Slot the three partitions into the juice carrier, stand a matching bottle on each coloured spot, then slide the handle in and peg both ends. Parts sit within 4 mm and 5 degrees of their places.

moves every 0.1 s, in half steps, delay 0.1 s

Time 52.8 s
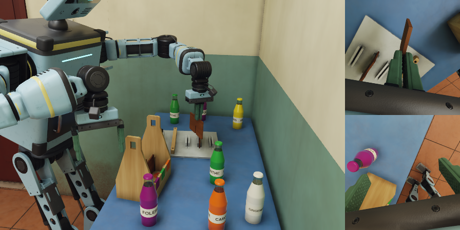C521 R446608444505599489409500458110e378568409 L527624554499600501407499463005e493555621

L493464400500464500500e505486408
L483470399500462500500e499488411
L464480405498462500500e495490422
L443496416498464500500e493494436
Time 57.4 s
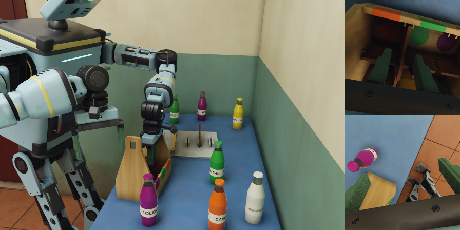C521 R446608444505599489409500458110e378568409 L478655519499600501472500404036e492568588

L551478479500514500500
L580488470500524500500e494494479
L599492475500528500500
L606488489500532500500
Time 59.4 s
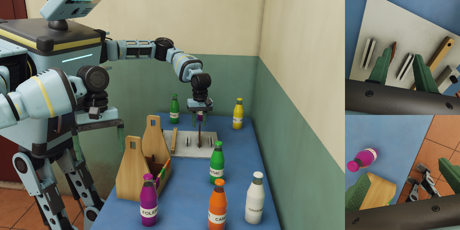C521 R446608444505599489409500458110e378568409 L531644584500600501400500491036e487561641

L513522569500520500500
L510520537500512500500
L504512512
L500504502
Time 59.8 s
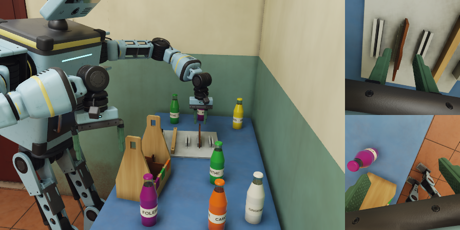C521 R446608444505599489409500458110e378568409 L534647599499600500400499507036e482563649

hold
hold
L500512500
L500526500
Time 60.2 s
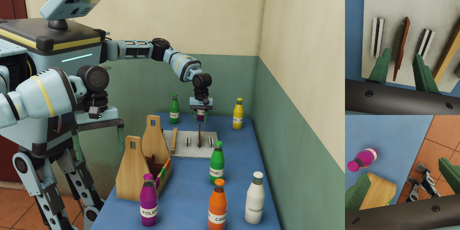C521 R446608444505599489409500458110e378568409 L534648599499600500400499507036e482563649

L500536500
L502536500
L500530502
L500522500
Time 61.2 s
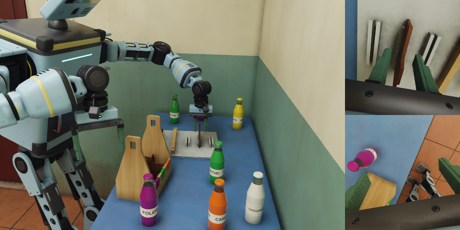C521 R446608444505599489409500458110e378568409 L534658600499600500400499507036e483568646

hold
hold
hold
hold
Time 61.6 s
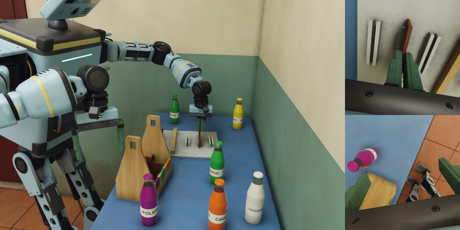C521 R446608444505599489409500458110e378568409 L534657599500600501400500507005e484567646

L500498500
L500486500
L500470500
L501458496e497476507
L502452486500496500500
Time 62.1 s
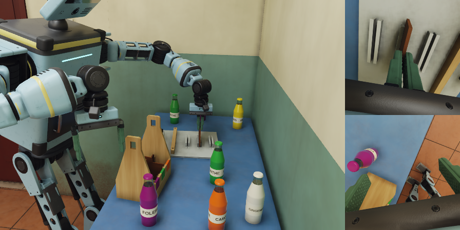C521 R446608444505599489409500458110e378568409 L534654600500600501400500507005e483566647

L504448461500488500500
L503448435500480500500
L502446413500476500500
L496448405500472502500e527478443
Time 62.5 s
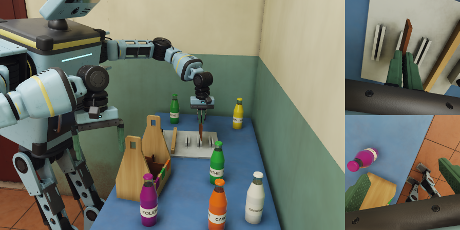C521 R446608444505599489409500458110e378568410 L534644592500600501400500498005e485562644

L490450402500468502500e524476439
L486452401500468500500e522478438
L481456400498468498500e518480438
L475462401498466500500e515482435
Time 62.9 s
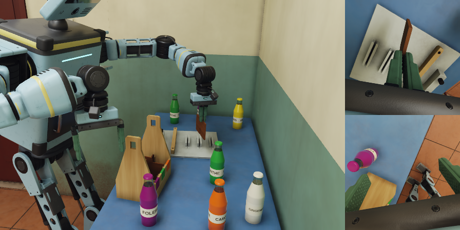C521 R446608444505599489409500458110e378568409 L533632570499600501403500476005e490557631

L471464399498464500500e513482431
L467468402500464500500e511482429
L462472403500464500500
L457474402500464500500
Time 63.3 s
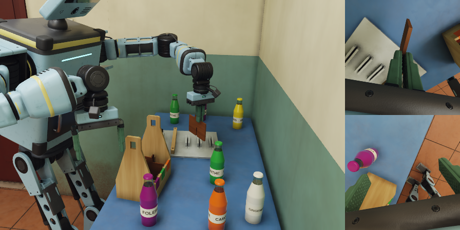C521 R446608444505599489409500458110e378568410 L527625549500600501413500451005e493553616

L453478402500464500500
L448484407500464500500e495488424
L440490409498464500500e492486426
L435492412498464500500e490490427
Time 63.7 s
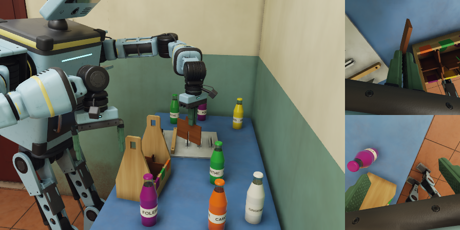C521 R446608444505599489409500458110e378568410 L517620528500600501429501430005e493551600

L427504417500466500500e488498429
L424508423500468500500e485500434
L418516433498468500500e484504440
L412524444498470500500e485508446
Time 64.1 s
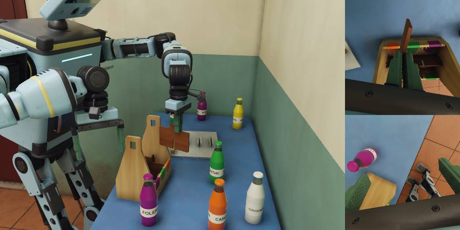C521 R446608444505599489409500458110e378568410 L501620509500600501449501414005e491550584

L408538461500472500500e487512456
L409546479500474500500e489514467
L423546499498482500500e495512485
L441544514
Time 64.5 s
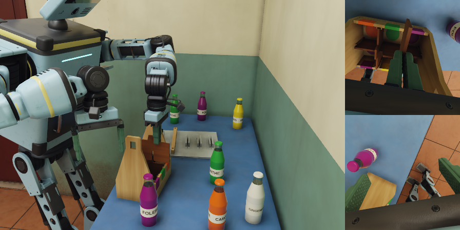C521 R446608444505599489409500458110e378568410 L482628500500600501469501405005e488552574

L468536513500498502500
L491522506
L500512500
hold
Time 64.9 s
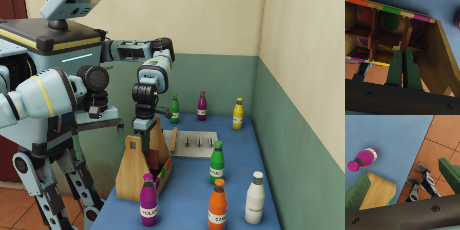C521 R446608444505599489409500458110e378568409 L474635502500600500472500404005e488555574

L500500500
hold
hold
L500508502
L500516502502500500500
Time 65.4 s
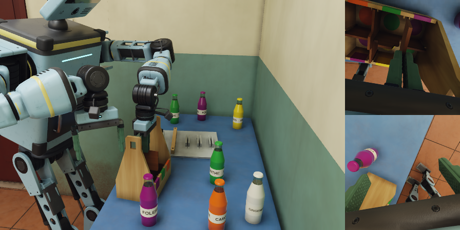C521 R446608444505599489409500458110e378568409 L474636502500600500472500404005e488555574

L500522500
L500526500
L500528500
L500532500
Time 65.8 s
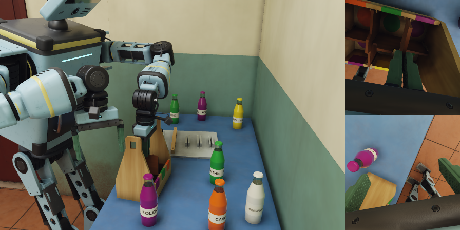C521 R446608444505599489409500458110e378568409 L474641502500600501472501404005e487558573

L500542500
L500552500
L500554500e494528491
L500550500e492524491
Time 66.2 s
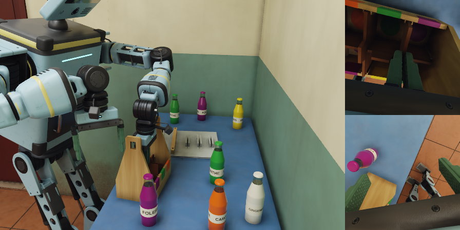C521 R446608444505599489409500458110e378568409 L474651503500600501472501404005e487564572

L500538500e495520493
L500524500
L500512500
hold
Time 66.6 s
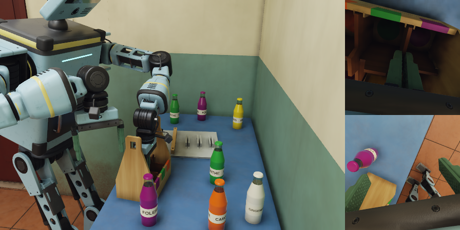C521 R446608444505599489409500458110e378568409 L473658503500600501472501404005e486568570

hold
hold
L500502500500500500540
L500502500500500500540
L500502500500500500540
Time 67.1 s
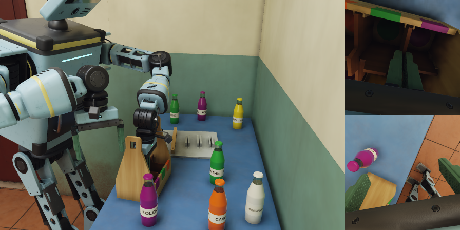C521 R446608444505599489409500458110e378568409 L473658502500600501472501404011e486568570

L502500500500500500540
L500500500500500500527
hold
hold
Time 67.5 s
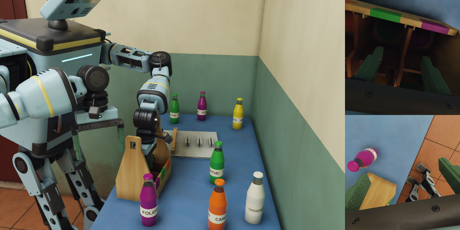C521 R446608444505599489409500458110e378568409 L473658502500600501472501404060e486569570

hold
L500490500
L500476500
L506464501
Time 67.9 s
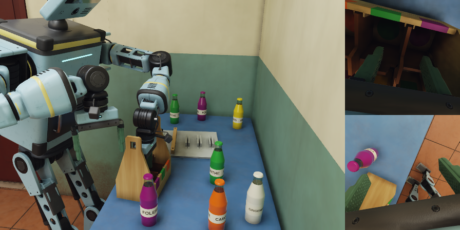C521 R446608444505599489409500458110e378568409 L473657502500600501472501404060e486568570

L517460503498502498500
L538460510497508496500
L570462519499514494500
L593464525499518492500e515472540
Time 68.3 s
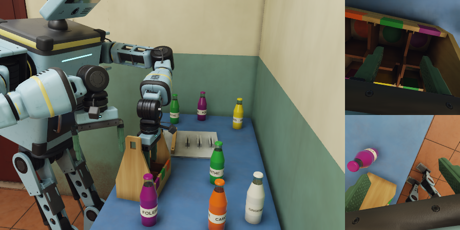C521 R446608444505599489409500458110e378568409 L480648504502600500468501405060e488563573

L604462527496522490500e515472544
L606460527494524491500e514476546
L604460525494526491500e513482542
L605458523494526489500e511484539
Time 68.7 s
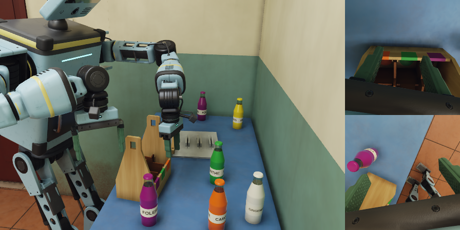C521 R446608444505599489409500458110e378568410 L502640510508600496453500412060e491558583

L605460521494526489500e508490535
L607458519492526489500e505494528
L607464519492524491500e503500520
L604472515492522491500e501508508
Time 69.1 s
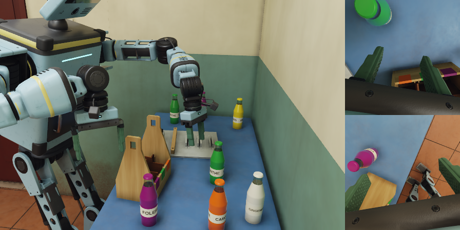C521 R446608444505599489409500458110e378568409 L525631514514598489436500423060e493555590

L595486513495518493500e499518494
L574494508495514495500e498516486
L539512504
L516514499500502498500
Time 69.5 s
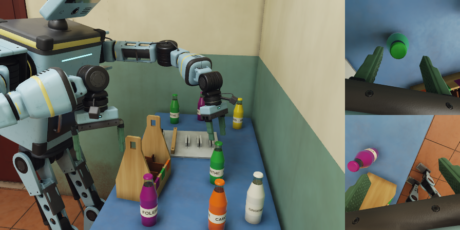C521 R446608444505599489409500458110e378568410 L543629517516597483428500431060e493558590

hold
hold
hold
L500520502
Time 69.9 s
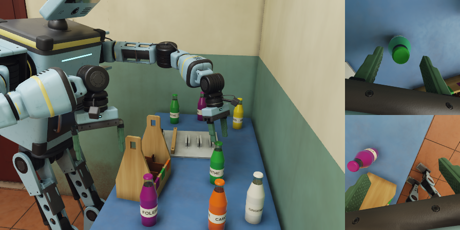C521 R446608444505599489409500458110e378568410 L544630517516597483427500431060e492560588

L500538502
L500542500
L500530500500502498500
L498518500
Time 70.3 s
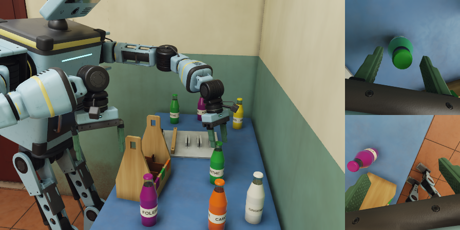C521 R446608444505599489409500458110e378568410 L544637517516597483427500431060e492563588

hold
L500500500
hold
R500500500500500500460 L500500500500500500460
R500500500500500500460 L500500500500500500460
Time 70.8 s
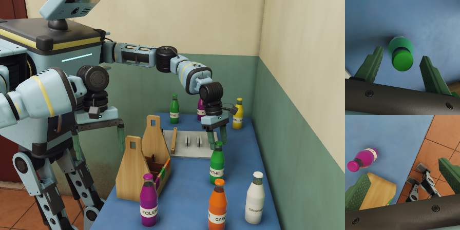C521 R446608444505599489409500458110e378568410 L544638517517597483427501432060e492565588

R500500500500500500460 L500500500500500500460
R500500500500500500471 L500500500500500500460
L500500500500500500471
hold
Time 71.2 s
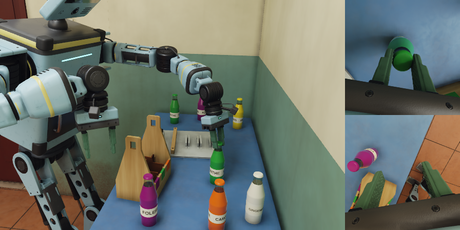C521 R446608444505599489409500458060e378568410 L544638517517597483427501432030e492565588

L500498500
L500488500
L496476499
L477462494500506500500
L454460489500512500500
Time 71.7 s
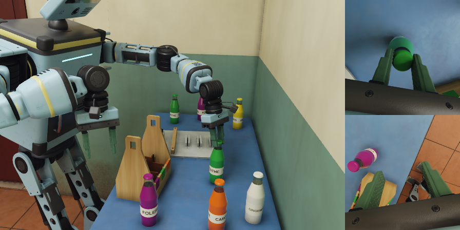C521 R447608444505599489409500458060e378568410 L543636517517597483427501432029e492564588

L431452485498518500500e505458530
L416446482498522500500e505454528
L409444477500524500500e501456520
L409450475500526500500e500464510
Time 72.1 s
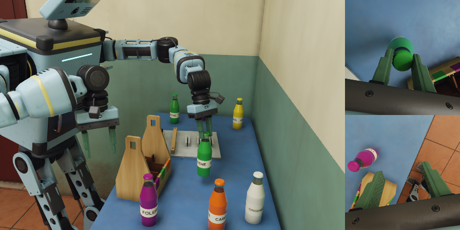C521 R446608444505599489409500458060e378568410 L528626513514597480418500443029e493555594

L412446472498528500500e498466502
R502500500 L410446472500530500500e496466499
R511508504498506500500 L407452475500530500500e495470493
R524514508498512498500 L406454473498530500500e494472489
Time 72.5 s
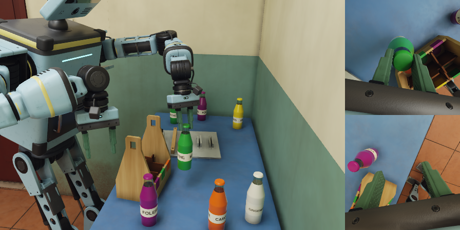C521 R447608444505599489409500459060e379568409 L508615507510597478407501462029e493548595

R543518515498522498500 L406458473498528500500e493474485
R560524518496530499500 L403466476500528502500e492478479
R566524521494534499500e573498526 L403470476500528500500e491480473
R565520524494536499500e572490531 L401476478500526500500e489482471
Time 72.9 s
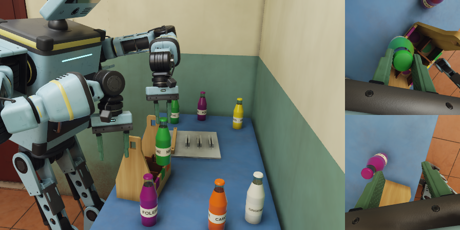C521 R457613447504599485403500476060e388570413 L487607502504597476402500483029e491542592

R561520526494538499500e571492535 L395488481500524500500e489488467
R560520529493538497500e567486538 L398494483498522500500e488488465
R557528527494536499500e565494540 L413506488500516500500e490494467
R553534524494534499500 L434510493500508500500e491498471
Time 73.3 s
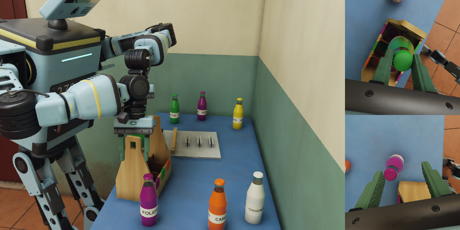C521 R470617453499598480400500504060e404568420 L465605498500597475400500500029e489539585

R541544517494530501500 L463514496e495502483
R528546510496526501500 L488514498e499506492
R513540504498518500500 L500510500e502506498
R504526501498510498500
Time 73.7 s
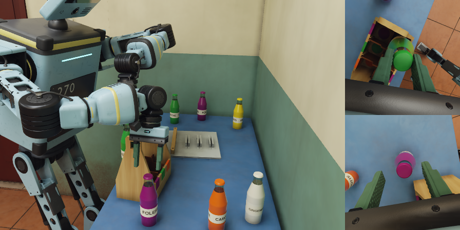C521 R478627456493597478403499526060e414571428 L459609497499597476400500502029e488540580

hold
R498502500
R500500500500500500500
hold
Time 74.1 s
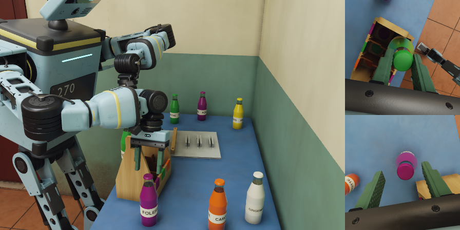C521 R478629456493597477404500529060e415573429 L459609497500597476400500502029e488540580

hold
R499510504 L500510502
R497520507 L498526502
R497532507 L498544502502500502500
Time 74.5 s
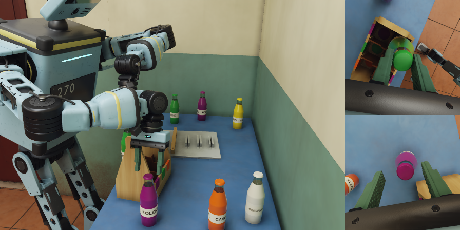C521 R478630457493597477404500529060e415573429 L459611497500597476400500502029e488541580

R498534502 L500554500e502528489
R500532500 L500568500e502534489
R500522500 L498574500e500538488
L498568502e500538490
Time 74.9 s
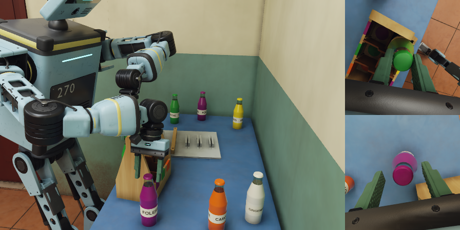C521 R478637457493597477404500529060e415577430 L459625497499597476400499502029e489547578

L498554502e501532492
L500536502e499522494
L500520500e499512496
R500500500 Le500504498
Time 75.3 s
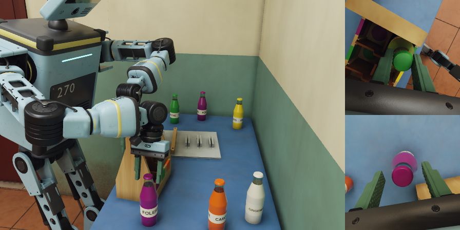C521 R478638457493597477404500529060e415577430 L459636497499597476400500502029e489555576

hold
hold
hold
R500500500500500500460 L498502500500500500531
R500500500500500500460
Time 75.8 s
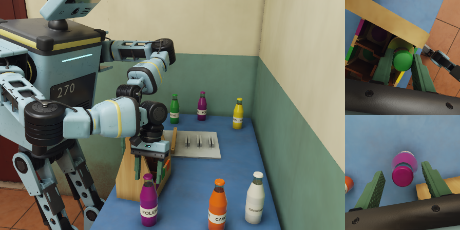C521 R478638457493597477404500529060e415577430 L459636497499597476400500502029e489555576

R500500500500500500460
R500500500500500500460
R500500500500500500471
hold
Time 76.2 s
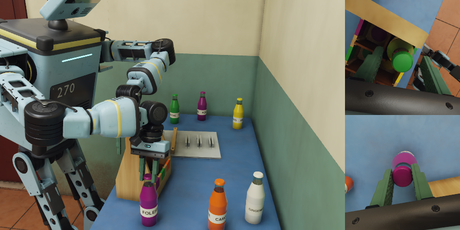C521 R478638457493597477404500529029e415577430 L458637497499597476400500502061e489555576

L500496500
L500484500
R500498500 L502466502
R500486500 L508444513502502500500
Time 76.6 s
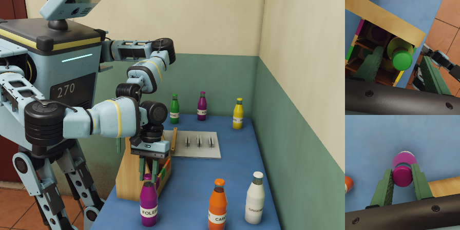C521 R478638457493597477404500529028e415577430 L458634497499597476400499502061e489555576

R502470502 L515426530e506448536
R515444506 L523424555504502499500
R527424518 L533432576506504501500
R540416536 L539444589506504501500
